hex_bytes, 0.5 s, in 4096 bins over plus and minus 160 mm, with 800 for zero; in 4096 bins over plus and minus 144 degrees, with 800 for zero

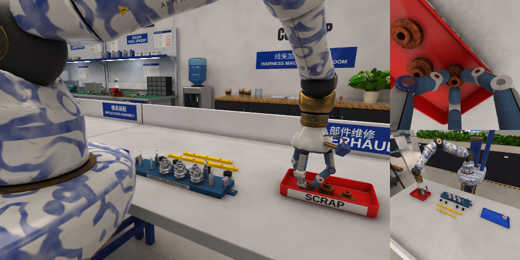R 285 260 544, 0 100 0, -96 0 27, 20, tips 0 -17 146, 17 9 146, -16 9 146. Base. Camera 1111, 0 22 98, 100 0 0

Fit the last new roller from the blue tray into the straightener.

7F880C724800800808C658007C380B8348228167CB821816800800800
